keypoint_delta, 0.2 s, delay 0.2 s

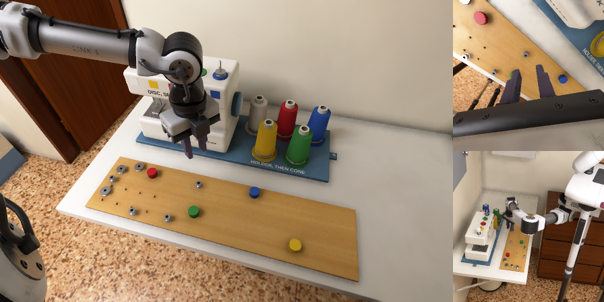R -76 441 384, -1 100 0, 80 1 61, 27. Base. Camera 588, -1 76 65, 100 1 0

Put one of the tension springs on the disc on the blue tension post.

R496577489499500496503500505 B500500500
